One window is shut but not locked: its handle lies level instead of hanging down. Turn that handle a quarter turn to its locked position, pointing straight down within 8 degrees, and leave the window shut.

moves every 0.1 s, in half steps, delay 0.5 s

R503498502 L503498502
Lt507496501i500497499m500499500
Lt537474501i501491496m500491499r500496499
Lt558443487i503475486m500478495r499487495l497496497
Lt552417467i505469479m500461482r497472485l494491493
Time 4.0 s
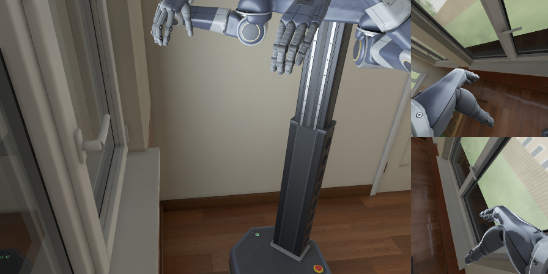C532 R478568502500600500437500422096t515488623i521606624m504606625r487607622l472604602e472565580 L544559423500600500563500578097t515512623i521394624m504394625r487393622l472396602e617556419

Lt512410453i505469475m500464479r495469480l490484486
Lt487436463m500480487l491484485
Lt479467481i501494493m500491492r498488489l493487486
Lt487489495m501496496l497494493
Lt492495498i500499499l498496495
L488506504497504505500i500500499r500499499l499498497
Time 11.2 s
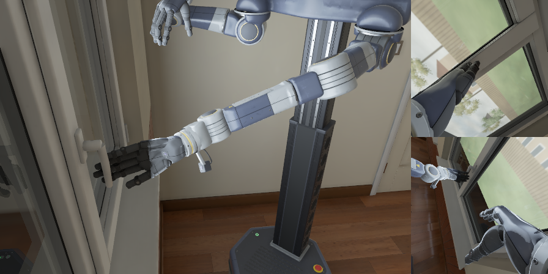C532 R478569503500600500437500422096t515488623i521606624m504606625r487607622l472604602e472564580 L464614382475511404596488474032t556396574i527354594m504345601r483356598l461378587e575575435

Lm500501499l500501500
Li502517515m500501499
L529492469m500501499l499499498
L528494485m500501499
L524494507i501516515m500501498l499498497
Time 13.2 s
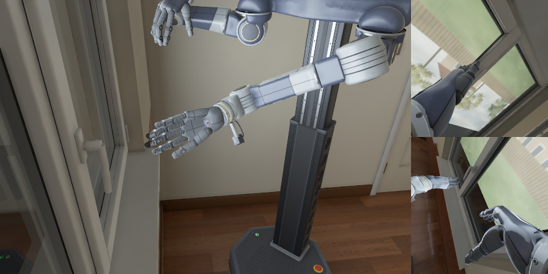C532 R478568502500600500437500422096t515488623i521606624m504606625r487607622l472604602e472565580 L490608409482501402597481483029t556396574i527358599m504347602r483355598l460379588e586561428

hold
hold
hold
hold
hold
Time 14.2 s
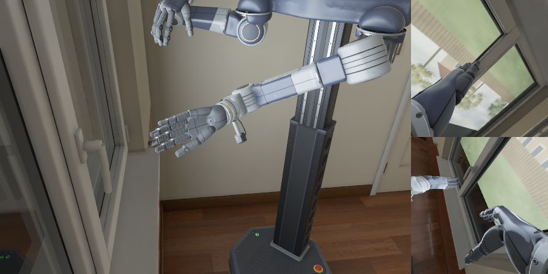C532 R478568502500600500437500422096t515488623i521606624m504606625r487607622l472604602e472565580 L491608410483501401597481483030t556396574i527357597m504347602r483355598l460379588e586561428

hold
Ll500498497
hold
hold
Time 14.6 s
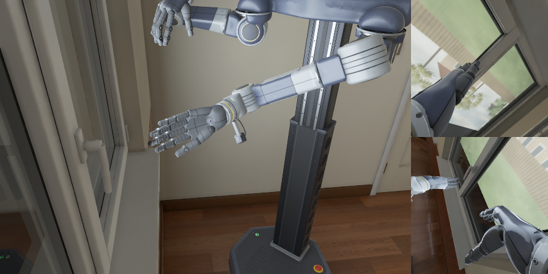C532 R478568502500600500437500422096t515488623i521606624m504606625r487607622l472604602e472565580 L491608410483501401597481483030t556396574i527357597m504347602r483355598l460379588e586561428

hold
hold
hold
hold
hold
hold
hold
hold
hold
hold
hold
hold
hold
hold
hold
hold
hold
hold
hold
hold
hold
hold
hold
hold
hold
hold
hold
hold
hold
hold
hold
hold
hold
hold
hold
hold
hold
Ll499497496
hold
Ll500498498
Ll500498498
Ll500498498
hold
hold
Ll500501501
hold
hold
Ll500501501
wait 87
done
